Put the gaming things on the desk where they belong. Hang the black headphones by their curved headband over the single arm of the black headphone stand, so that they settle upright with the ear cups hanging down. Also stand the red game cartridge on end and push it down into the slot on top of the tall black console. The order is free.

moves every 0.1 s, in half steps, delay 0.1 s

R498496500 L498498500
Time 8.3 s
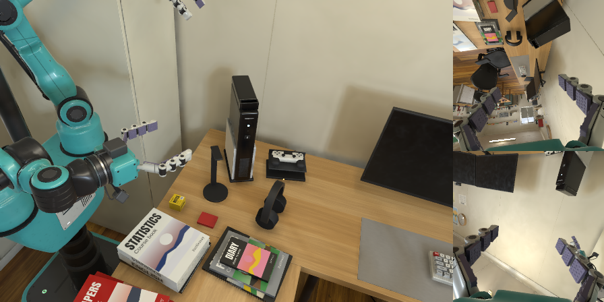C542 R476618391573507567432498574116e347577403 L482591512565573480524505597116e355580476

R498500500 L498500500
R498510500e502512498 L496510499e500512500
R496524499e502528500 L496522501e500526500
R496538499e500544500 L496538501e500544500
R496552501e502552498 L498552502e500552500
R498560502e504554497 L498562500e496556499
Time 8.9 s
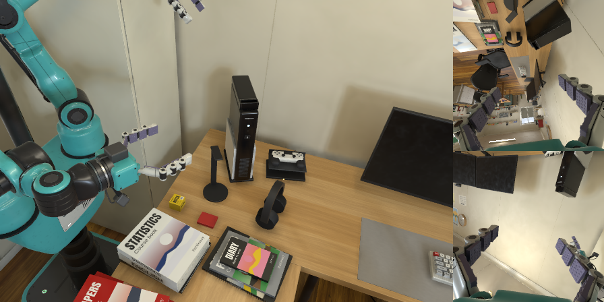C542 R476623391573507567432498574116e348582403 L482596512565573480524505597116e355586476

R498562502e507554495 L498562500e496556498
R498558500e504554497 L496558499e498556500
R498554500e502554498 L496554499e500554500
R496550499e500554500 L496548501e502554500
R498548500e500554500 L498548502e502554502
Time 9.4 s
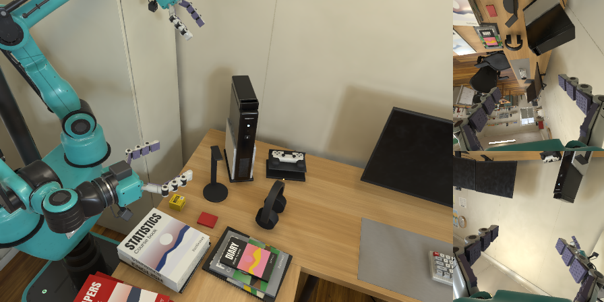C542 R476635391573507568432498574116e348594403 L482609512565573480524505597116e354597475

R498550500e500554500 L498550502e502554502
R498550500e500554500 L498552500e500554500
R498554502e502554498 L498554500e500554500
R496550501e500554500 L496550499e500554500
R496550501e500554500 L496548499e500554500
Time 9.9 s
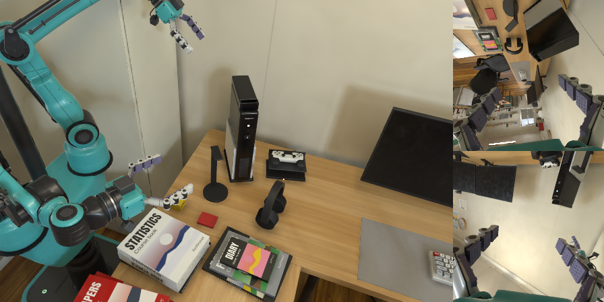C542 R477647391573507567432498574116e348605403 L482620512565573480524505597116e355609475

R498550500e500554500 L496550499e500554500
R498552500e502554498 L498550500e500554500
R498546500e500554500 L498546500e504554502
R498534500e496550503 L498534502e505550505
Re496534503 L498518502
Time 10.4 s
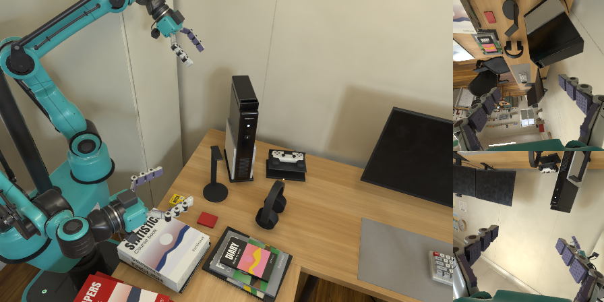C542 R477657391573507567432498574116e348616403 L482630512565573480524505597116e355620475

R496506499
hold
hold
L496500499
hold
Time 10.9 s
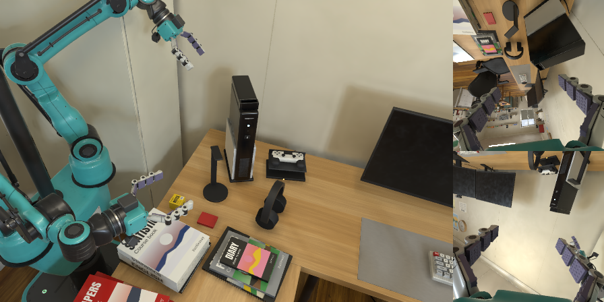C542 R476659391573507567432498574116e347618403 L482632512565573480524505597116e355621476

R498498502
R499502508496498499500
R499510526486494496500
R500522548474490495500
R500534575461484491500
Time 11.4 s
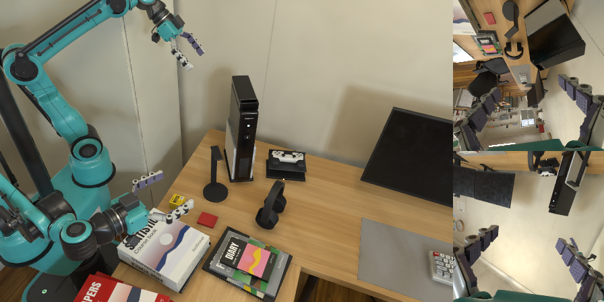C542 R477661394572510569431504572116e347618403 L482632512565573480524504597116e355622476

R502544595449480489500
R504554613439476486500
R504562624431472485500
R504568630427470485500
R502572627423468484495
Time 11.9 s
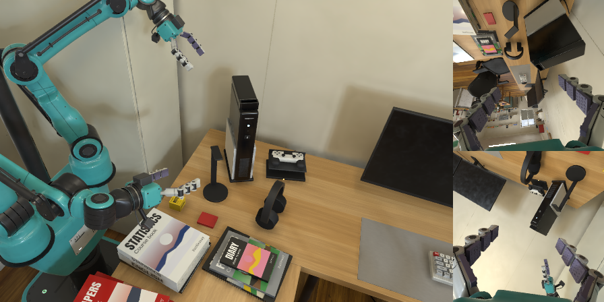C542 R478672417562534571422537550116e344618405 L482632512565573480524504597116e355622476

R502578623421468484500
R501580615421468484488
R503584605421468484500
R502588595420468482491
R503594585420468482500
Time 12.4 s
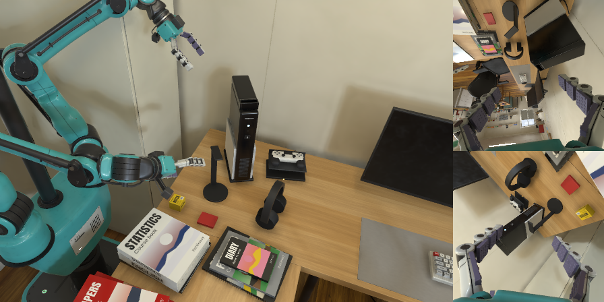C542 R479690441553564556422562503098e345618404 L482632512565573480524504597116e355622476

R502598575420468482493
R502602565419468484500
R501606553419468484494
R501610538420468482500
R501616526420468482493
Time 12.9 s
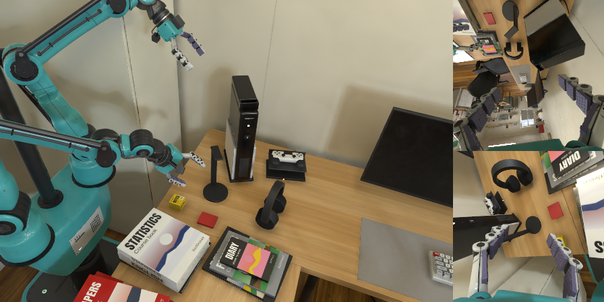C542 R480713454552581526435558450084e356619408 L482632513565573480524504597116e355622476

R500622512420468482500
R502626502421468484500
R507630495423470484500
R511628489429472487500
R516620488437476488500
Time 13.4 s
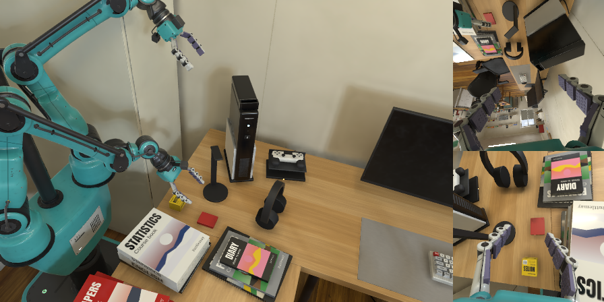C542 R482740455561579493457526413077e376625422 L482632513565573480524504597116e355622476

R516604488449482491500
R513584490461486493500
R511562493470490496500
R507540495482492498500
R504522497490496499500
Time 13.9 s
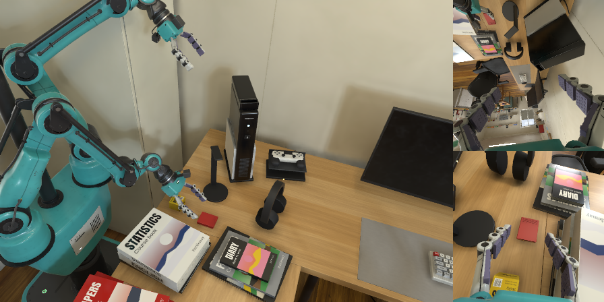C542 R485757454567571479468502405077e392637434 L482632513565573480524505597116e355622476

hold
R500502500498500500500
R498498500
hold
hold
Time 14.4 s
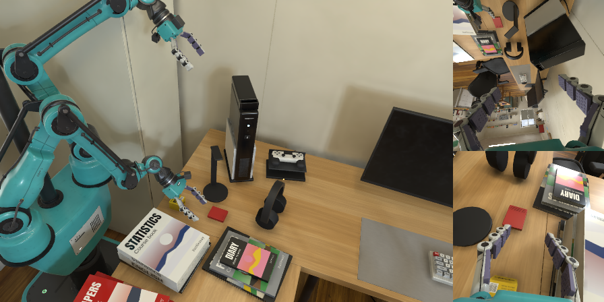C542 R485759453567571478469500405077e393639436 L482632513565573480524505597116e355622476

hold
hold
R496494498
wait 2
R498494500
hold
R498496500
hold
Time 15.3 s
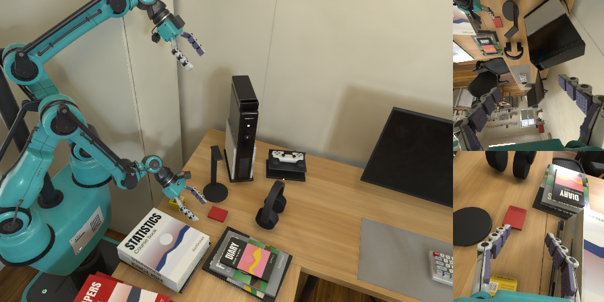C542 R485758453567571478469500405077e393638435 L482632513565573480524505597116e355622476

R504498502500500502500
R517498512501502504500
R533500522505506509500
R546502532506508513500
R554506535506508515500
R551516531504508515500
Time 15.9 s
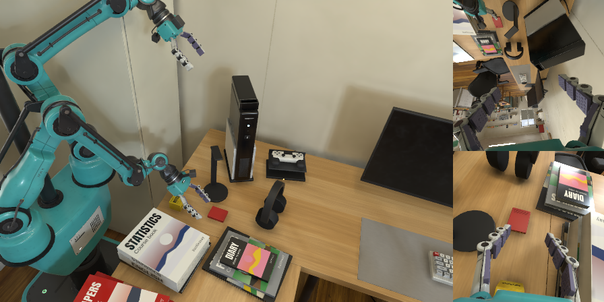C542 R491759457563575477466500406077e396641436 L482632513565573480524505597116e355622476

R542524519505506511500
R529530510
R518532500
R510530497
R506524497
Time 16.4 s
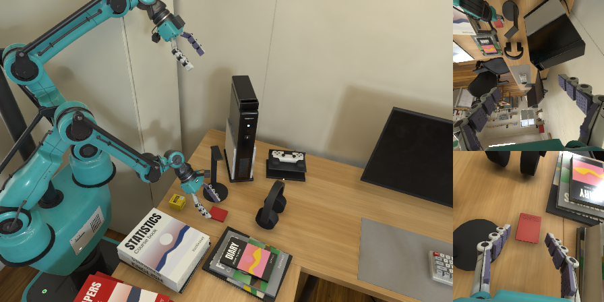C542 R499765461557579477462500407077e402647438 L482632512565573480524505597116e355622476

R504514497
hold
hold
R498498500500500500466
hold
hold
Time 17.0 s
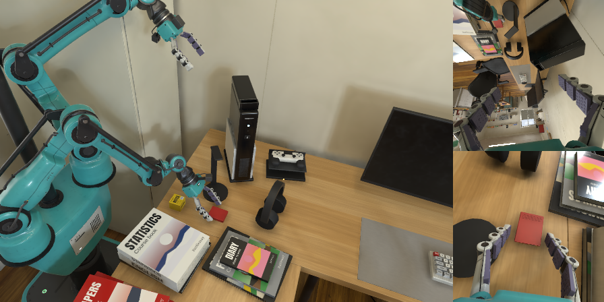C542 R500768460557579477463500407077e403649439 L482632513565573480524505597116e355622476

hold
hold
R498496498
hold
hold
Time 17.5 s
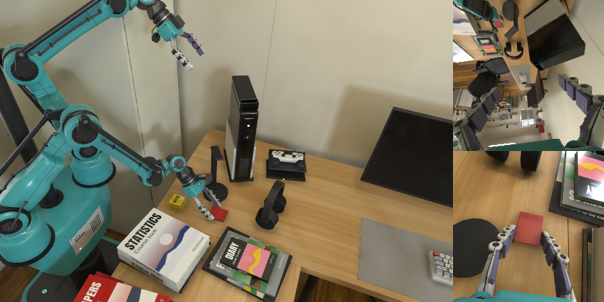C542 R500768460557579477463500407055e403649439 L482632513565573480524505597116e355622476

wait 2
R498474500502498500500
R498450500502492498500
R499422496504486499500 L497498494502504496500
R497412494506482497500 L497500494
R497430496506486497500
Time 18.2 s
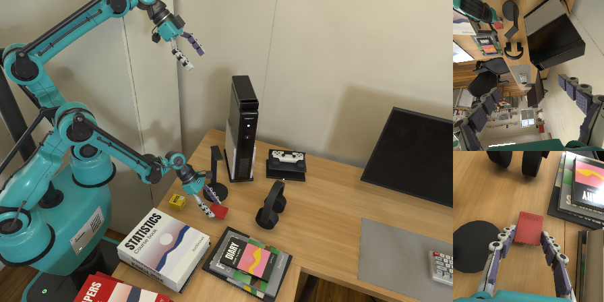C542 R500760460558579481467501406055e398642434 L482633512565573480525504597116e354622475

R498458498
hold
L498496500
hold
hold
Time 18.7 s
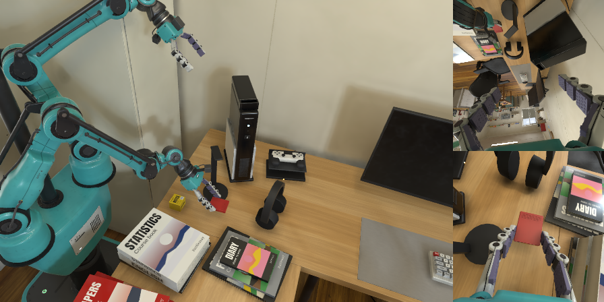C542 R500753460560579486472504404055e395639432 L482633512566573480526503596116e354622475

hold
hold
L494494497
hold
hold
hold
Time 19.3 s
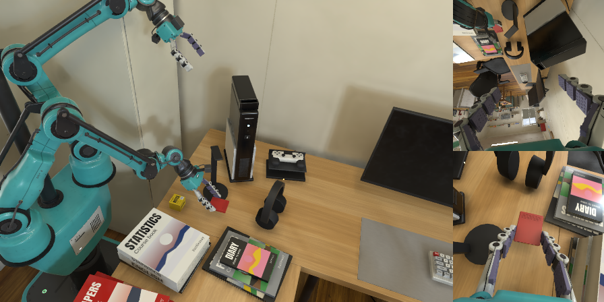C542 R500753460560579486472504404055e395638432 L482632512566573480526503597116e354622475

L496496498
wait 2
R498474498500496500500 L500498486506512497500
R498450498502492498500 L506500470511522493500
R499420496504484499500 L513504449518538488500
R501400492508478497500 L517508432522548485500
R504380486513466496500 L521512416527562479500
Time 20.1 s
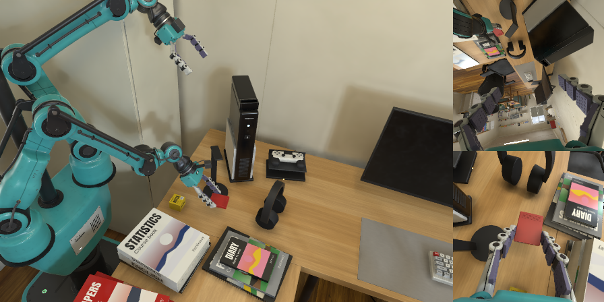C542 R500743459561579491479506402055e389633427 L484634505565571475542493590116e353622476

R507370481515454494500 L524516406529570476490
R509372475517446492500 L525520400532576470500
R510380471519444490500 L527524399535578466474
R510394471521446491500 L527530403535578462500
R512402471521446491500 L524534406533576460485
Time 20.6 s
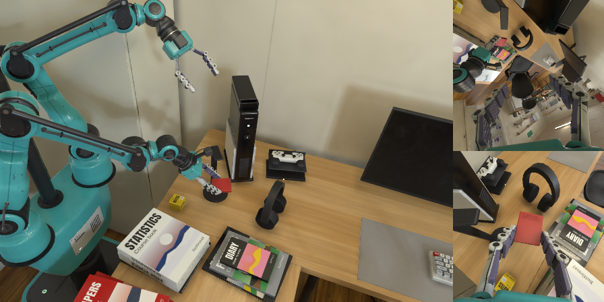C542 R502719455561576522514517402055e375623413 L490639485562566457576463553090e353622480

R512408469521444491500 L521540414534574456500
R512408467521440491500 L518548422534572454479
R513404463524434489500 L514560437535570448500
R513396459526428489500 L512572451535566446482
R516386458528422487500 L511578463533562444500
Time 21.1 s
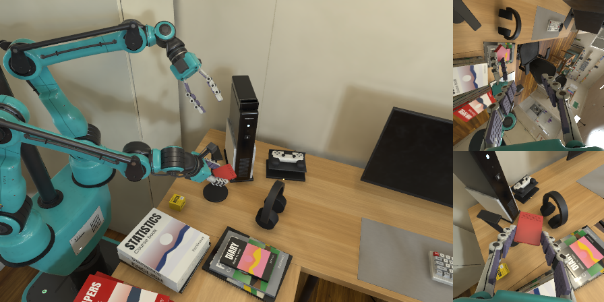C542 R504701448547568556553529421055e375623406 L494650470557559442571430500046e354621483

R514382455530418488500 L514574470533556444500
R514388455530422490500 L516560470531552446500
R509400459527430491500 L518546470526546451500
R506420467523444493500 L518530472521538460500
R503438474517458494500 L513520475516528470500
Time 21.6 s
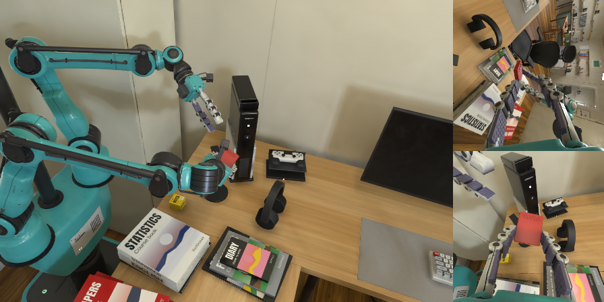C542 R507679440514553584586535463055e393632399 L499663464555550433535414464045e359620484

R500458484513472496500 L508510483511518479500
R499474490508482497500 L504504488508512487500
hold
R498492498
hold
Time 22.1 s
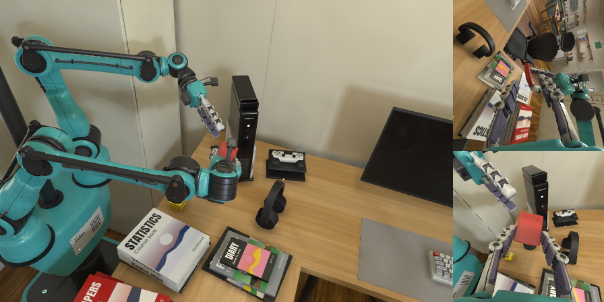C542 R508674438504548588591535477055e399637397 L500665462553549431523413456045e362619485

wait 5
L498498500
hold
hold
hold
L508506487
L519514474
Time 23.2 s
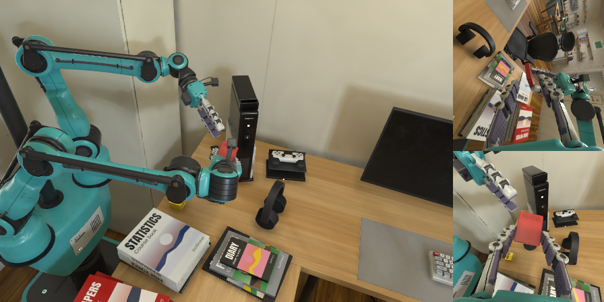C542 R508674438504548588591535477055e399637397 L501665462553549431523413456045e362619485

L529524459498500500500
L532528456
L529526459
L525522465
L522516471
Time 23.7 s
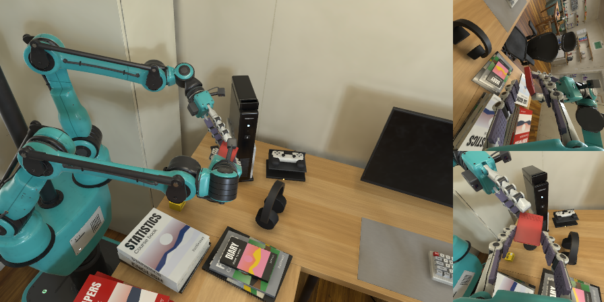C542 R508674437504548588591535477055e399637397 L507671454553548430523413457045e369618487

L517514476
L510508483
hold
hold
L496496499500500498460
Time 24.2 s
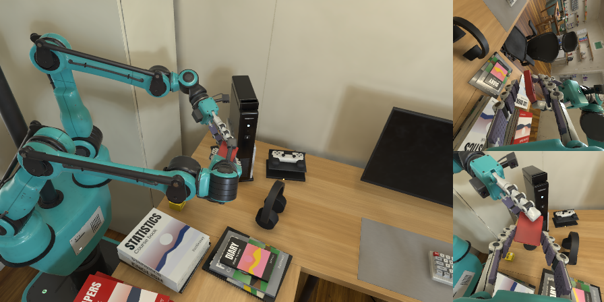C542 R508674437504548588591535477055e399637397 L510673450553548431523413457045e372618488

L496496499500500498460
L498496500500500500460
L498496500500500500460
L498496500500500500475
hold
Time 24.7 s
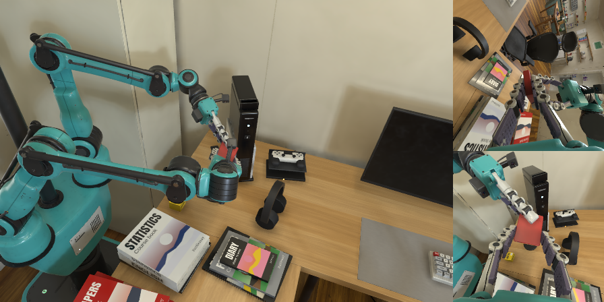C542 R508674438504548588591535477055e399637397 L510673450554548430522413457013e372618488

hold
hold
R496496498500500500521
hold
hold
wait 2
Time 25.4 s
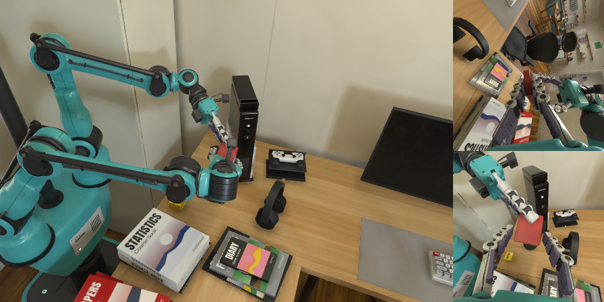C542 R508674437504548588591535477076e399637397 L510673451554548431522413457013e372618488

R498498500
R497492490 L501492508
R497482473 L509486527504498499500
R496470449 L517474553511498495500
R495458427498500498500 L525466576521498493500
R510470419497504494500 L530454595534496488500
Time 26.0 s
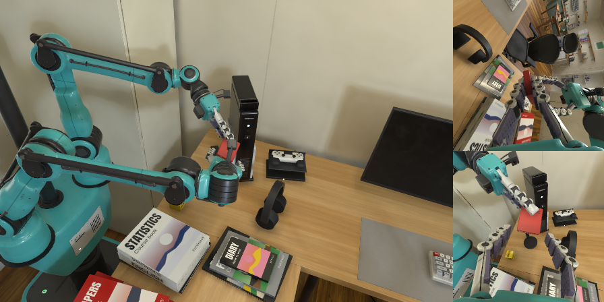C542 R508671431504548588591535477076e400637394 L512670458555550433521414453013e373618488

R537500428495508489500 L534444613550494484500
R566540456492512485497 L536436626565492478500
R584572487490514483500 L537432634578490476500
R591590512488514480500 L537428636584490472500
R593598526488516480495 L535426638586490471500
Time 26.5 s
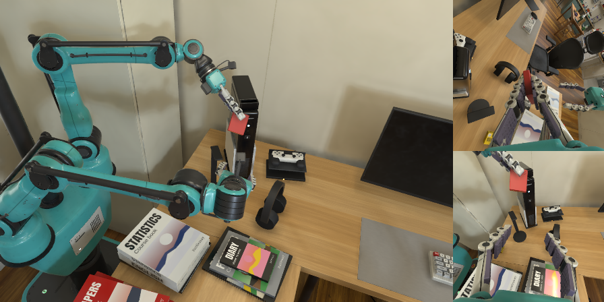C542 R521679423514551585592525469073e406643391 L520659483565566462514441421013e373618487

R591602532488516480494 L534426631586490471500
R588606534488516480500 L531432623580490472500
R580608536488516480500 L527450606572490475500
R574610540488516482500 L521476585559492479500
R561604542490514485500 L515500558544494484500
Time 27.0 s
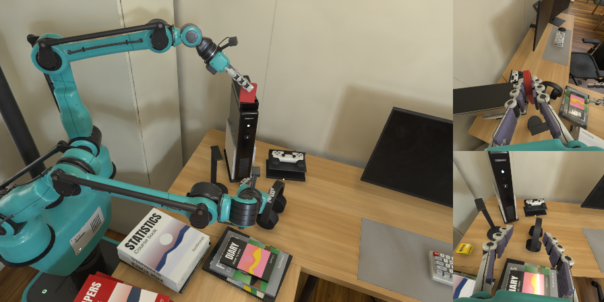C542 R539701430530555578591510459067e414652395 L527648507578563502513487402013e372618487

R549596541490512487500 L506516531530496490500
R534580535493508489497 L500518512517498494500
R523564527493506491500
R514544520497506494500
R508528513497504496500
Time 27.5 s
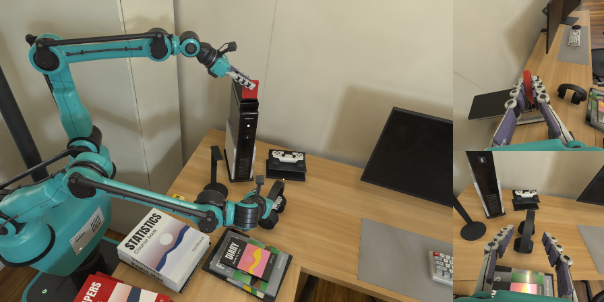C542 R547718437538556574588501453064e419657398 L528651512581558512514500401013e371618487

hold
R499504504
hold
hold
hold
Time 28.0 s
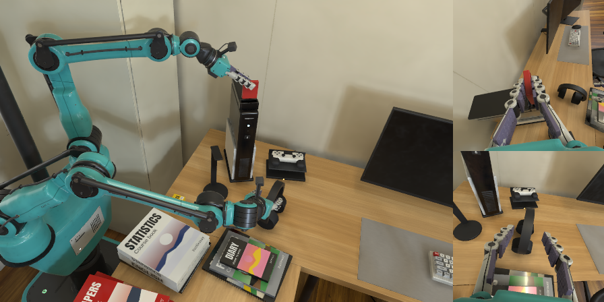C542 R547720438539556573588500452064e419658399 L528651512580558511514500401013e371618487

hold
L496500498
L498504498
L498508498
L498510498
L498510498500502500500
L496510498
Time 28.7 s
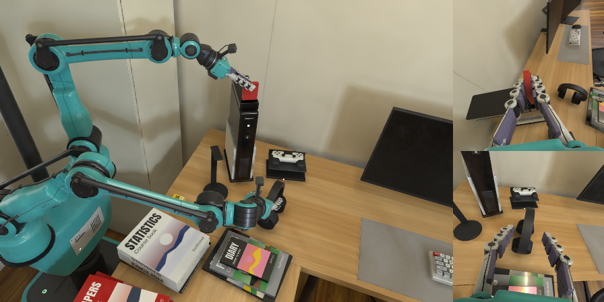C542 R547720438539556573588500452064e419658399 L528653511581558511514500401013e371618487

L496510498
L496512499
L496512499
L496512499
L496510499
